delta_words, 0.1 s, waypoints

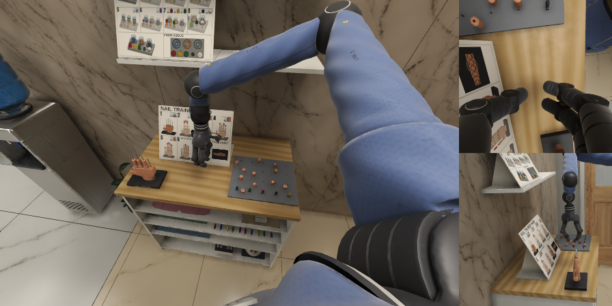R -121 608 592, -3 100 -6, -33 -7 -94, 22, tips 0 -23 177, 15 21 178, -15 21 178. Head -26 43. Camera 744, 0 69 72, 100 0 0

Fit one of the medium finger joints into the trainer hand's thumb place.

R right 79 down 20 away 2 cw 4 open 1t500500500i500500500m500500500 E501500
